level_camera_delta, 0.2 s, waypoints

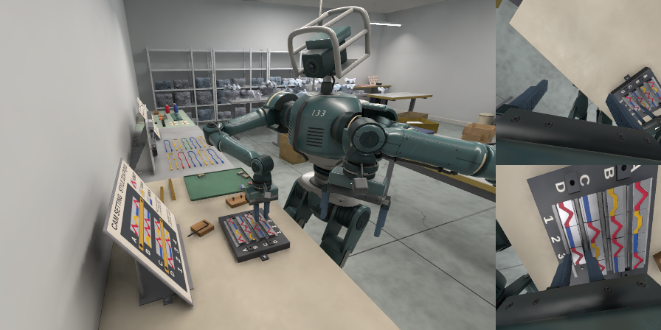R 47 523 764, 0 100 0, -93 0 -36, 26. L 237 341 481, 0 100 0, -82 0 57, 110. Base. Camera 574, 0 38 92, 100 0 0

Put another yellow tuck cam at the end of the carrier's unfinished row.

R494487509500499500500 L500500501500501499500 B499500500
